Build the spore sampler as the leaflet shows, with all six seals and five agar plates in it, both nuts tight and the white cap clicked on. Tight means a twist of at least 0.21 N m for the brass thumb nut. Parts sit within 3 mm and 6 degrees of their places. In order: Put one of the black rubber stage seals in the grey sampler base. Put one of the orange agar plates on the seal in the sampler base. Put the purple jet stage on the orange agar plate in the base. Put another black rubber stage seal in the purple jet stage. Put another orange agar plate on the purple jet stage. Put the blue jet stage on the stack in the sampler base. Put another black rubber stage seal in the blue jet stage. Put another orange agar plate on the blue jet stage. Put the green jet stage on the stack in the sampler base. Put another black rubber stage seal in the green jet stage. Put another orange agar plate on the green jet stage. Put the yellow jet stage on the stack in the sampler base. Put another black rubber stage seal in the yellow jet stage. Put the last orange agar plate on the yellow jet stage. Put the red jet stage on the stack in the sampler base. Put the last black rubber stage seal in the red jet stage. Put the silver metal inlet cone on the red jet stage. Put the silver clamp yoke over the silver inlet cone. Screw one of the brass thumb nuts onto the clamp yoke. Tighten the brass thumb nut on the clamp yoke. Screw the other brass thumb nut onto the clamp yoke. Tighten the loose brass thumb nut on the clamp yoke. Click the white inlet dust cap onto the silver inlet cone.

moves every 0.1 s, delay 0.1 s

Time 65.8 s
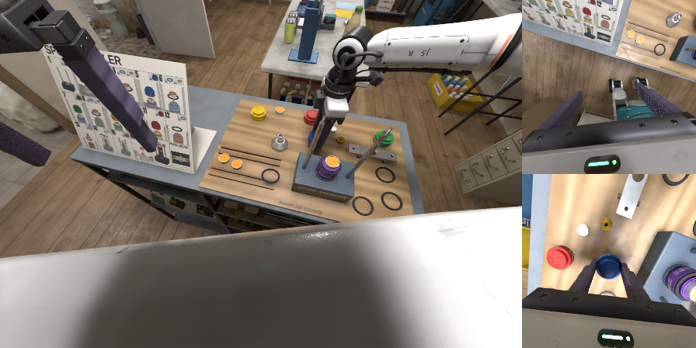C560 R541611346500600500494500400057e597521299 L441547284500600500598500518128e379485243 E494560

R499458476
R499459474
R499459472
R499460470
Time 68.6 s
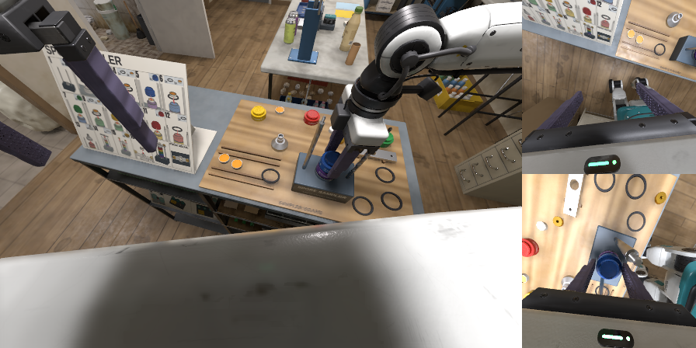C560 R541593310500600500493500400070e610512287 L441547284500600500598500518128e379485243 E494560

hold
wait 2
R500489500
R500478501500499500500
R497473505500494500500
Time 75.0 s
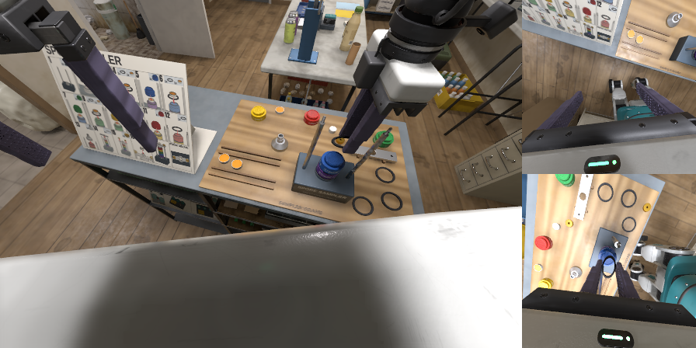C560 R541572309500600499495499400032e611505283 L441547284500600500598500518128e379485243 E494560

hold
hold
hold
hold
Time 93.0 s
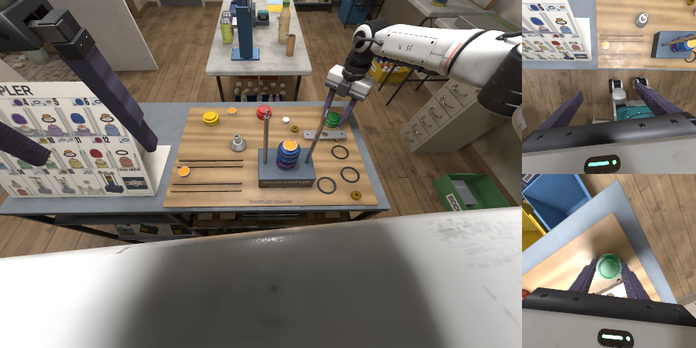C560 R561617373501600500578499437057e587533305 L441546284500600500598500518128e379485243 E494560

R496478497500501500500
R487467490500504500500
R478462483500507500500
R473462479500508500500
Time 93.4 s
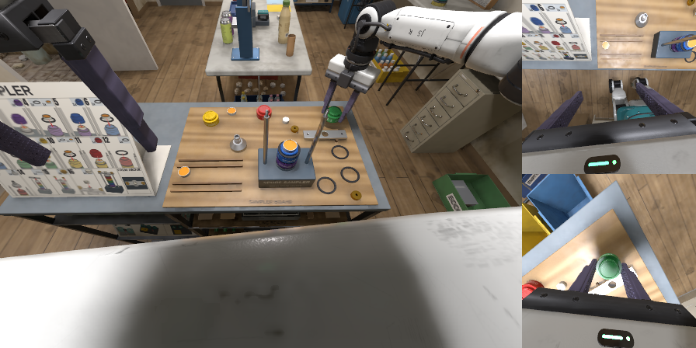C560 R557606370501600500575500434057e590528304 L441546284500600500598500518128e379485243 E494560

R469464476499509501500
R467466474499511501500e500479497
R467467473499512500500e498479497
R466468472499512500500e496482498
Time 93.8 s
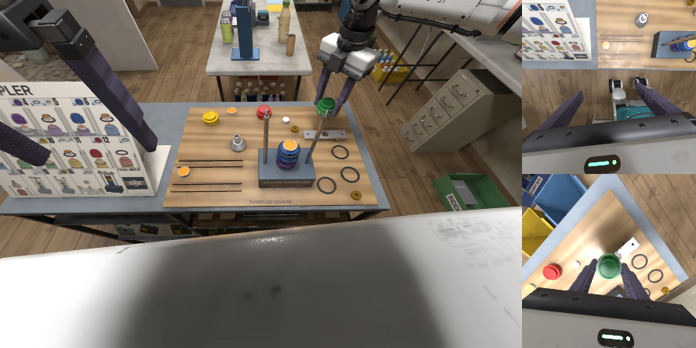C560 R546592361500600501565500424057e592518302 L441546284500600500598500518128e379485243 E494560

R466468472499512500500e493482499
R467469471499512500500e491480499
R467469470500513501500
R468470469500513501500
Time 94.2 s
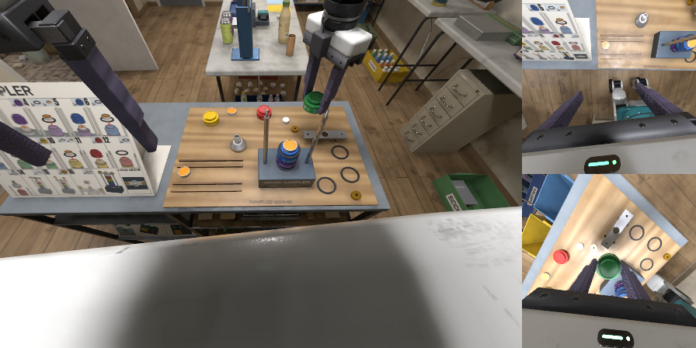C560 R529577346501600500548500412057e589510301 L441547284500600500598500518128e379485243 E494560

R470473466499513500500
R474480461499513500500
R479488457499512500500
R486499460499510500500e501490495
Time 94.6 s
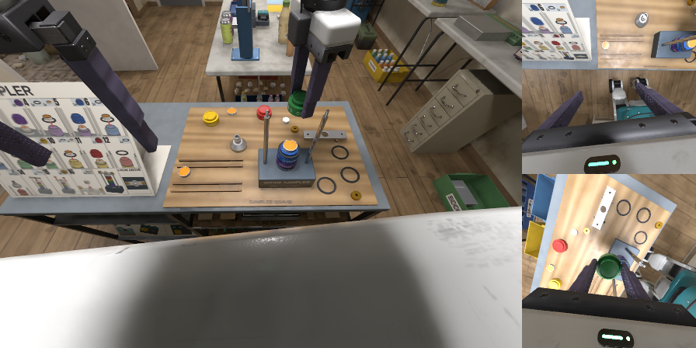C560 R517566330501600500529500404057e586502300 L441547284500600500598500518128e379485243 E494560

R491508467500508501500e502494496
R496514480
R499516492499502500500
R500510499
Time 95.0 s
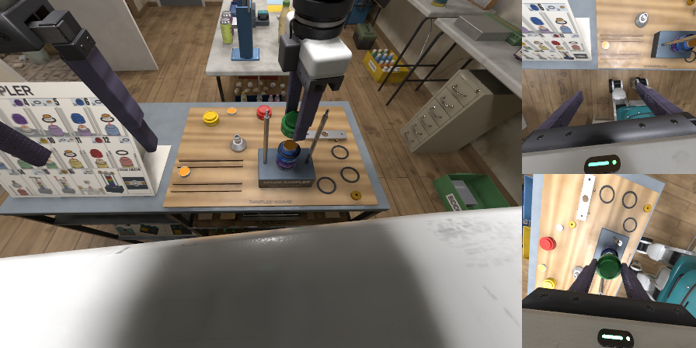C560 R514570318500600501520500402057e586500299 L441547284500600500598500518128e379485243 E494560

R500503500
hold
hold
hold
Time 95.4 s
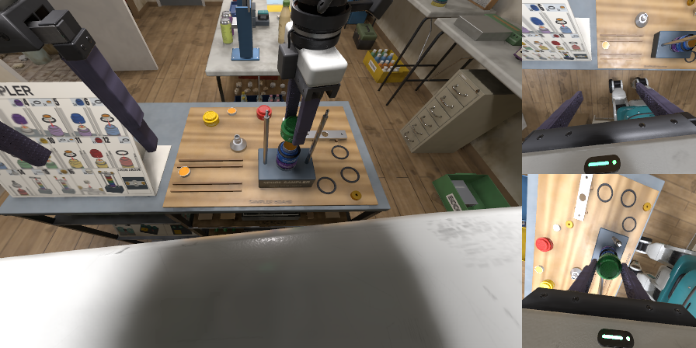C560 R514572318501600500520500402057e586501299 L441547284500600500598500518128e379485243 E494560

R500508501
R499516501
R499522501
R500525501
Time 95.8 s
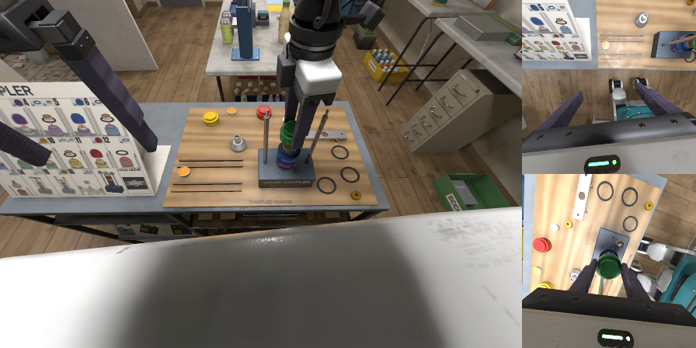C560 R513577318501600500520500402057e586502300 L441547284500600500598500518128e379485243 E494560

R500521500
R500514500
R500509500
R500508500500500500513
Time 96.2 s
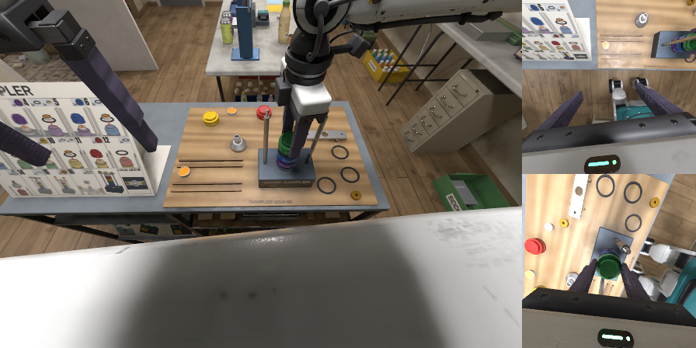C560 R514584318501600500520500402057e586507302 L441547284500600500598500518128e379485243 E494560

hold
hold
hold
hold
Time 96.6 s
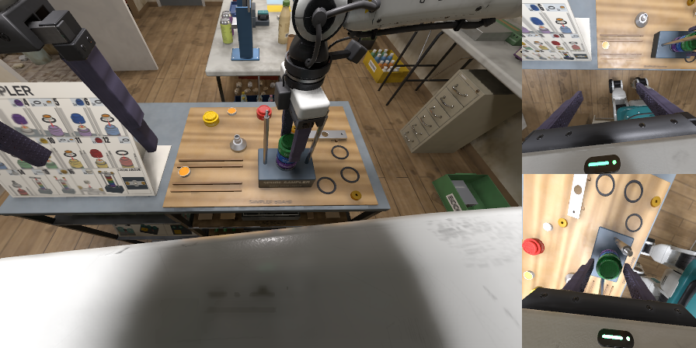C560 R514587318501600500520500402070e586508302 L441547284500600500598500518128e379485243 E494560

R500500500
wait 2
R500490500
R500480499e501488495
R501475497
R503475492
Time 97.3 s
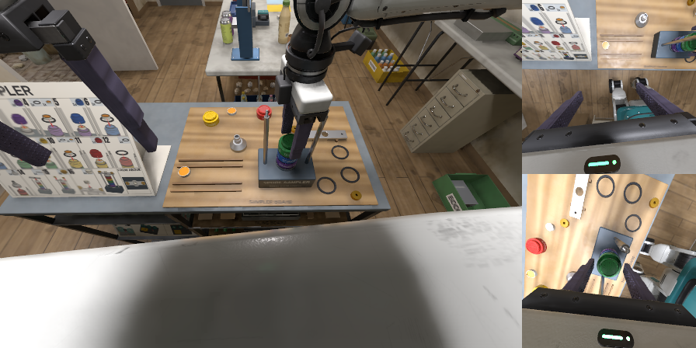C560 R514582318500600500520500402070e586505301 L441547284500600500598500518128e379485243 E494560

R508480481
R513488470
R519497464
R524505463
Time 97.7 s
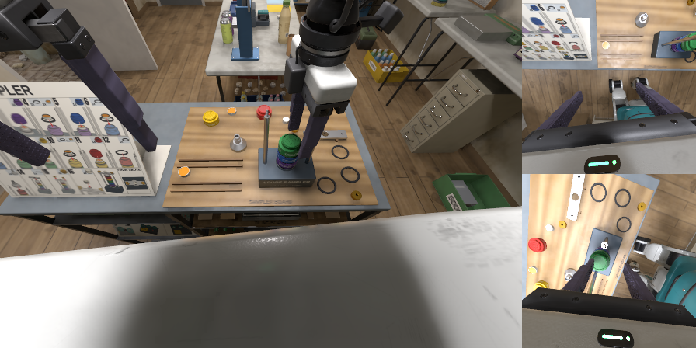C560 R517573310501600500520500402070e591501297 L441546284500600500598500518128e379485243 E494560

R531513471e531507482
R536519482499499500500e535513479
R538524494e534520479
R537528504e531524480
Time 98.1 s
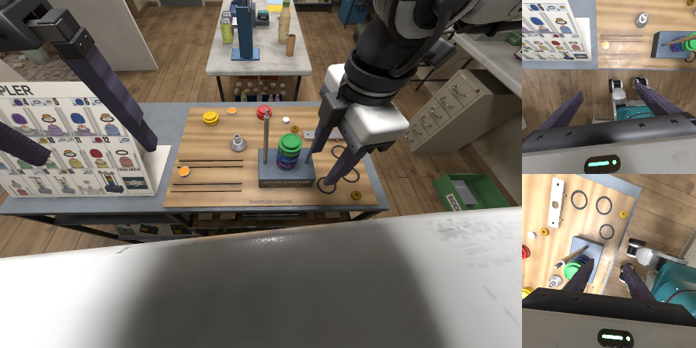C560 R530578298500600501520500402070e605504289 L441546284500600500598500518128e379485243 E494560

R531533513e523524485
R522537518e514522493
R514539518e504517501
R507538515
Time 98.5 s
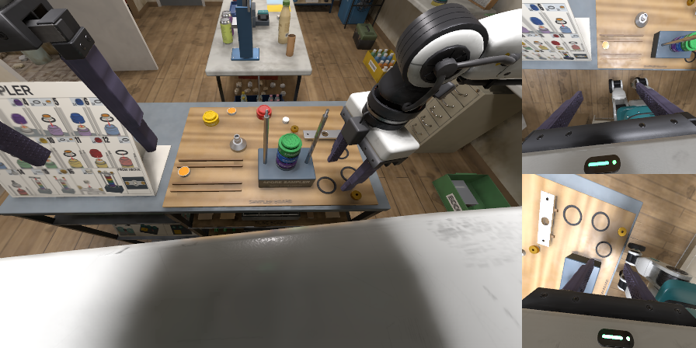C560 R544593303500600499521499402070e615515282 L441546284500600500598500518128e379485243 E494560

R503529509
R501519503
R500509500
hold
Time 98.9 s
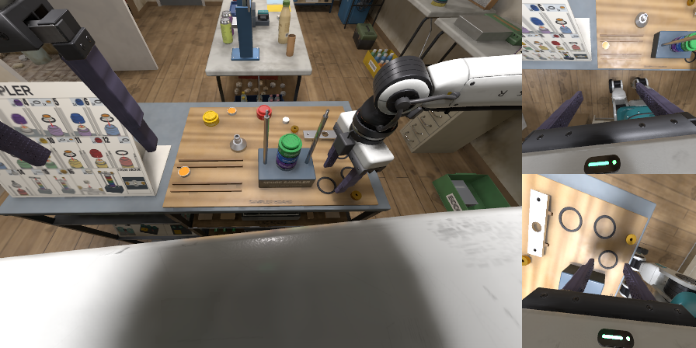C560 R546606307500600499521499402070e615520284 L441546284500600500598500518128e379485243 E494560

R500500500
hold
hold
R499507500
R499515501
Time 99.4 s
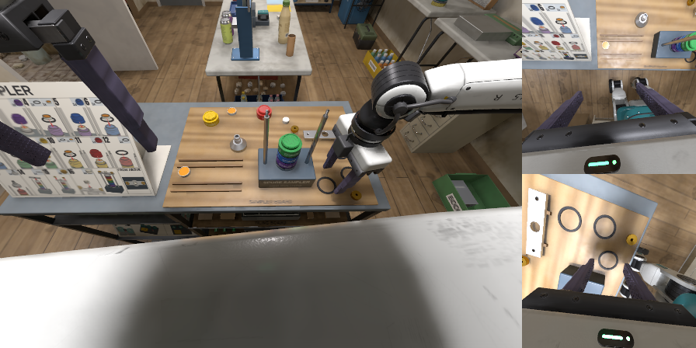C560 R546607307500600500521500402070e615520284 L441546284500600500598500518128e379485243 E494560

R499521501
R499523500
R499518500
R499511500
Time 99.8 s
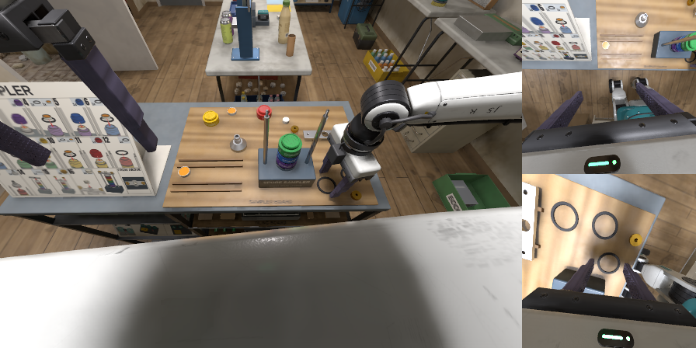C560 R545615307501600499521499402070e613524287 L441546284500600500598500518128e379485243 E494560

R500505500
hold
R500502500
R500502500500500500461
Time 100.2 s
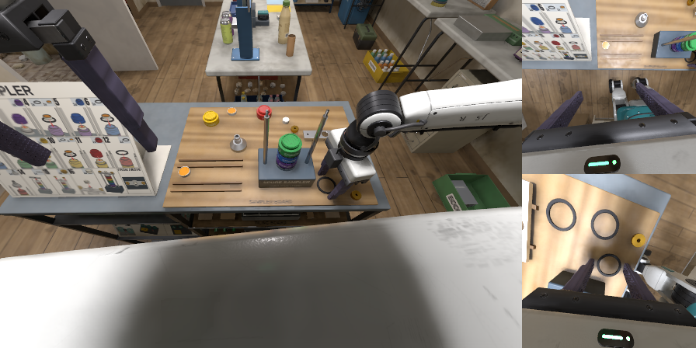C560 R545618307500600500521500402070e613525287 L441547284500600500598500518128e379485243 E494560

hold
hold
hold
hold
hold
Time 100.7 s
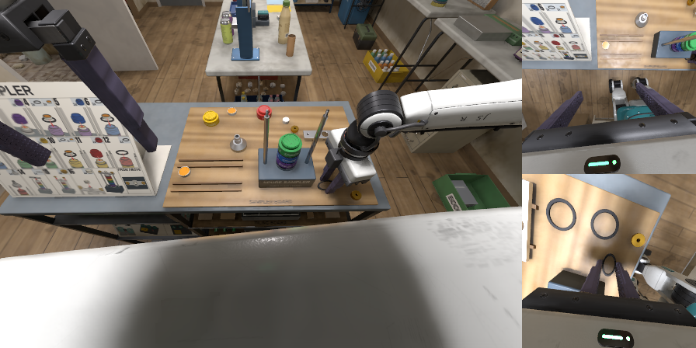C560 R545618307500600500521500402033e613525287 L441547284500600500598500518128e379485243 E494560

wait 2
R501492499
R503480497e505489493
R504466492e508483488
R503456488
